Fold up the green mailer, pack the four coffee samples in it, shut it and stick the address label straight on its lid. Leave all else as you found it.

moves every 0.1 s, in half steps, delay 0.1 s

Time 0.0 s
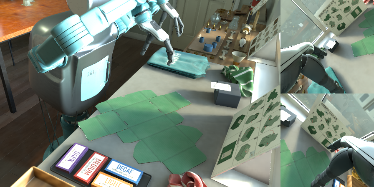C533 R522600462500600500587500450096t515488623i521606624m504606625e455568418 L544605553500600500413500550096t515512623i521394624m504394625e523596627

hold
Lm500502500
Li498500500m500519499
Li496500500m500544485
Li495500500m501555462
Lm502541456
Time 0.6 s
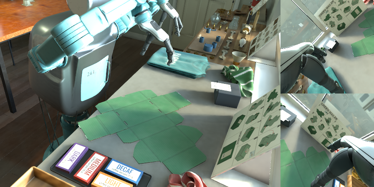C533 R522600462500600500587500450096t515488623i521606624m504606625e455568418 L544605553500600500413500550086t515512623i518395624m504427618e523596627

Li498500500
Lm501504487
Lm501501493
Lm500500495
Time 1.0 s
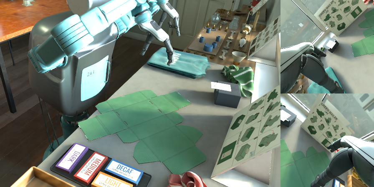C533 R522600462500600500587500450096t515488623i521606624m504606625e455568418 L544605553500600500413500550072t515512623i516395624m506456578e523596627

Rm500498500
Ri498500500m500481499
Ri496500500m500456485
Ri495500500m501445462
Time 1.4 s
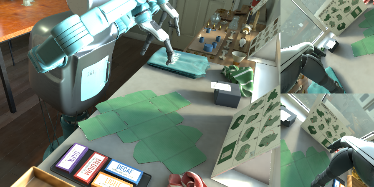C533 R522600462500600500587500450096t515488623i520606624m504594625e455568418 L544605553500600500413500550072t515512623i516394624m506456574e523596627

Rm502459456
Ri498500500
hold
Rm501498493
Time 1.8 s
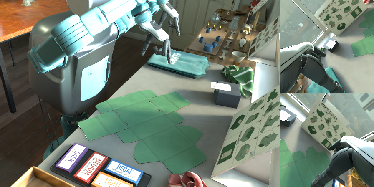C533 R522600462500600500587500450071t515488623i516605624m506544579e455568418 L544605553500600500413500550072t515512623i516394624m506456574e523596627

Ri499499500m500500495
R500502500t500506501i499494501 L500502500t500494501i500505501
Rt500511501i500489501 Lt500489501i500511501
R500504500t500512501i500486498 L500502500t500488501i500511501
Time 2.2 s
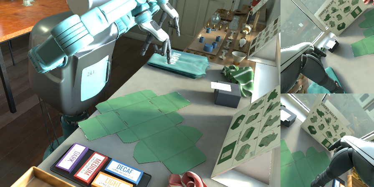C533 R522600462500600500587500450063t515494624i515599625m506544575e455568418 L544605553500600500413500550063t515507624i516401625m506456574e522596627

R500502500t500511499i500487493 L500502500t500489499i499512496
Rt500511493i500487485 Lt500489493i499513487
Rt500512486i501488485 Lt500488486i501514483
Rt500511484i501490490 Lt500489484i501511487
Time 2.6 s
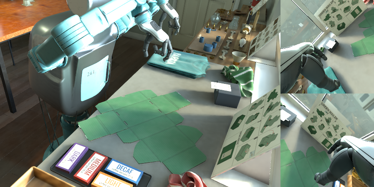C533 R522600462500600500587500450037t516509618i516579611m506544575e456568418 L544606553500600500413500550037t516491618i515419613m506456574e522596627

Rt501509488i502490496 Lt501491488i502510494 B499502498
Rt501511494i500497499 Lt501489494i500505499 B496509489
Rt500506499i500499500 Li501505500 B492519474
Rt500505499i501493498m500500498 Lt500498499i501505499m500500499 B488531460
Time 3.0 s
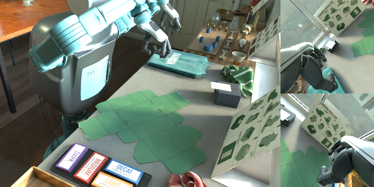C533 R520600462500600500585500448022t517520607i517572607m506544575e454568419 L545606552500600500415500552022t517480607i517428608m506456574e524596627

Rt500500499i500497500m501500500 Lt499504500i500501500m501500500 B484541448
Rt501501499 Lt500499500i500501500 B482548439
Ri500501501m500500501 Li500499500 B480552433
Rt500506499i501494498m500500498 B480554431
